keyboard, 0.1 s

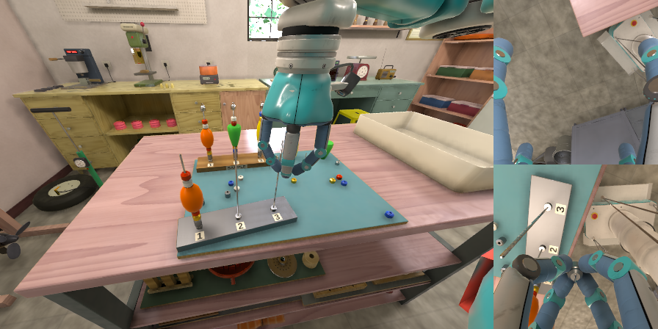R 62 143 205, 0 100 0, -28 0 -96, 11, tips 0 -13 123, 13 0 123, 0 11 124, -12 0 123. L -429 -63 117, 0 100 0, 85 0 53, 126, tips 0 73 123, 73 0 123, 0 -73 123, -73 0 123. Base. Head -32 34. Camera 340, 0 57 82, 100 0 0

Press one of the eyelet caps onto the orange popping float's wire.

R> a18 r16 w1 x4
